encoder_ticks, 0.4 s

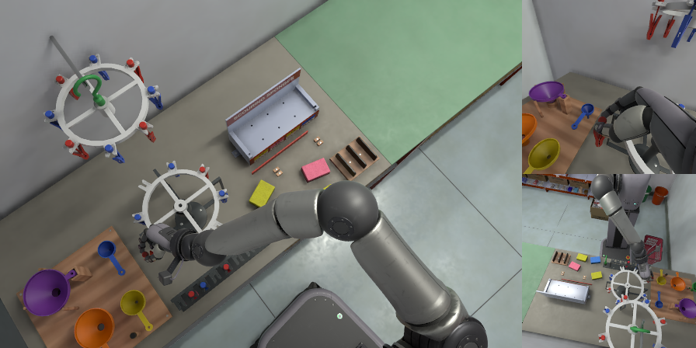R joints 119 5 40 94 32 21 -13, 571 131 191, 8 65 -76, 99 -12 0, 3, tips 13 28 104, 14 50 106, 6 37 57, -8 35 50. Torso joints 763. Base. Camera 331 9 1092, 21 -20 -96, -70 -72 0
3401,2111,2503,3114,2408,2284,1901,3,13,28,104,14,50,106,6,37,57,-8,35,50,763,0,0,2048

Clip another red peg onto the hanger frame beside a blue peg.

3359,2123,2512,3087,2362,2260,1892,0,14,33,104,14,44,104,6,37,56,-8,35,50,763,0,0,2048
